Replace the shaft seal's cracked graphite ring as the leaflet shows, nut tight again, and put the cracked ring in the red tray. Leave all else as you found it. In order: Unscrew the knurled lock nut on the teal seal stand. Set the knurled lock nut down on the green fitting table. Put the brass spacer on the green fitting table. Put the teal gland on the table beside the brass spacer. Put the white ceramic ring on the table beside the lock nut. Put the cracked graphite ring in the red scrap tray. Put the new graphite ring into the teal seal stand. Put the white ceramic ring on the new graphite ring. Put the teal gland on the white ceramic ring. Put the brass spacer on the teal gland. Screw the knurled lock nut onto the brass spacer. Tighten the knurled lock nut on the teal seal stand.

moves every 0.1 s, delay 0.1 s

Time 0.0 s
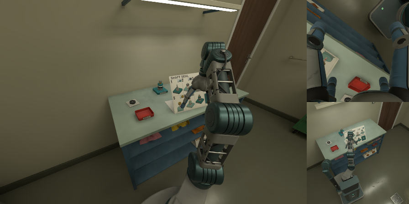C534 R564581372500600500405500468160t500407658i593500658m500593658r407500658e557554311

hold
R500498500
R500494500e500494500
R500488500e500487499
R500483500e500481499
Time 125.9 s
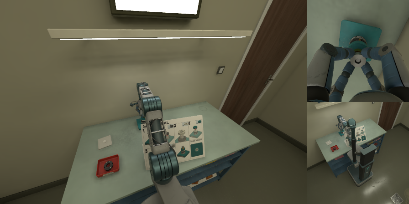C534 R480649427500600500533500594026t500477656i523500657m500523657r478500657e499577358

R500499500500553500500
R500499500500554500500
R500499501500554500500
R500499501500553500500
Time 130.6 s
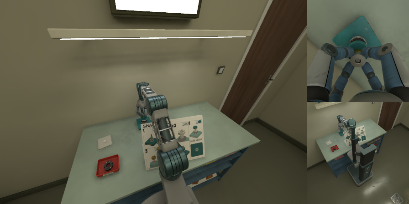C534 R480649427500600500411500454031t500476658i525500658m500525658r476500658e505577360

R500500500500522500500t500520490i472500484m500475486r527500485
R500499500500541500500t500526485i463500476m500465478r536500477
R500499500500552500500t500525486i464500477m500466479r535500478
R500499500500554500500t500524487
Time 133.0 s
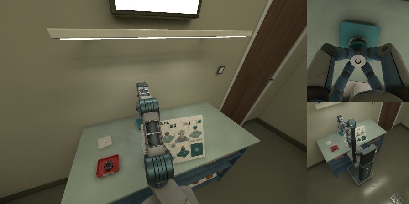C534 R480650427500600500595500468026t500478657i523500657m500523657r477500657e496579357

hold
hold
R501498500
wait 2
Rt500512495i481500491m500482491r519500491
Rt500501500i501500500m500501500r501500500
R500498500500499500500t500498500i502500500m500502500r498500500
R500498500500495500500t500496500i504500500m500504500r496500500
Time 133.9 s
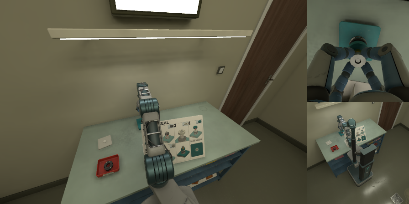C534 R480649427500600500595500468028t500477657i524500657m500524657r477500657e496579357

R500499500500478500500t500494499i506500499m500505499r494500499
R500500500500458500500t500494500i505500500m500506500r494500500e500499499
R500500500500448500500m500503500r496500500
R500500499500446500500m500501501
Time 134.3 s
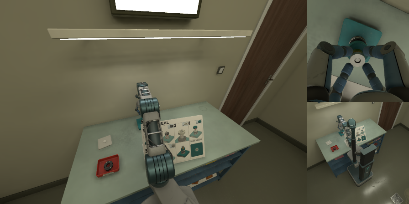C534 R480649427500600500600500499040t500471657i529500657m500529657r471500657e496579357

R500500499500446500500
R500500500500447500500
R500500500500447500500
R500500500500446500500
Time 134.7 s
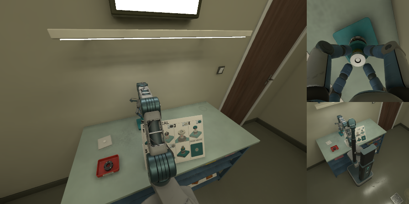C534 R480649427500600500571500571043t500469657i530500657m500531657r469500657e497578357

R501500500499446500500
R500500500499447500500
R500500500500447500500
R500500500500446500500
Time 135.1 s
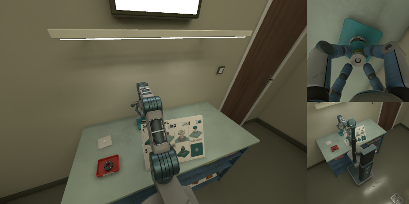C534 R480649427500600500500500600043t500469657i530500657m500531658r469500657e500577358

R500500500500446500500
R500500500500447500500
R500499500500447500500
R500499500500446500500
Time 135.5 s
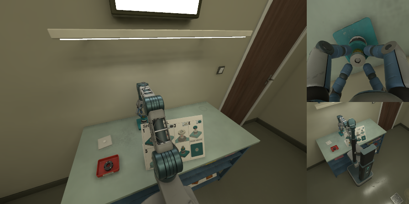C534 R480649427500600500429500570043t500469657i530500657m500531658r469500657e502576359

R500500500500446500500
R500500500500447500500
R500500500500447500500
R500500500500450500500
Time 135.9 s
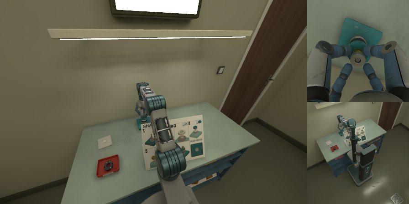C534 R480649427500600500400500499043t500469657i530500657m500531658r469500657e504576359

R501500500500468500500
hold
hold
hold
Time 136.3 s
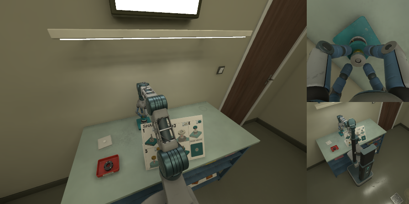C534 R480649427500600500412500452043t500469657i530500657m500531658r469500657e505577360

hold
R500500500500500500500
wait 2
Rt500504500i495500500m500495500r505500500
hold
R500501500500501500500t500504500m500495500
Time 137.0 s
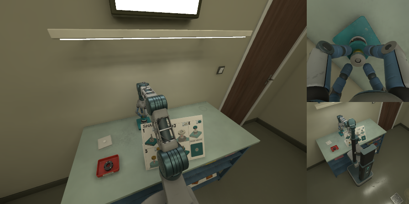C534 R480649427500600500412500453041t500470657i530500657m500530658r470500657e505577360

Rt500504500i495500500m500495500r505500500
R500500500500501500500t500504500i495500500m500495500r505500500
Rt500504500i501500500m500500499
Rt500504498i492500497m500492496r507500497
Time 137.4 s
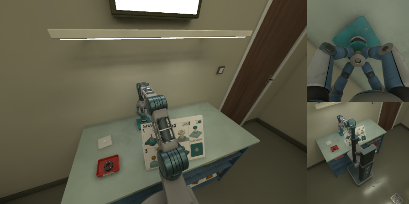C534 R480649427500600500411500454031t500475657i525500658m500525658r475500658e505577360

R500500500500504500500t500513493i478500488m500477488r521500489
R500500500500523500500t500520489i467500481m500467481r531500481
R500499500500542500500t500517492i472500485m500472485r527500485
R500499500500551500500t500518490i470500482m500469482r529500482
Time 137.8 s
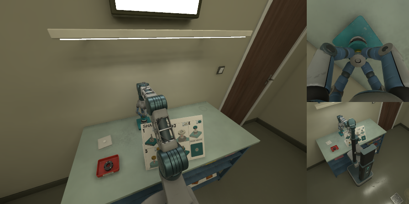C534 R480650427500600500406500466027t500477656i523500657m500523657r477500657e505577360

R500499500500553500500t500520489i467500479m500466479r532500480
R500499500500554500500t500521488i465500478m500465478r533500478
R500499500500554500500
R500499500500554500500r533500479
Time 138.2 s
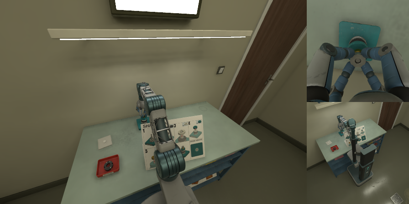C534 R480650427500600500409500541027t500477656i523500657m500523657r477500657e503576359

R500499500500554500500
R500499500500553500500
R500499500500553500500
R500499500500553500500
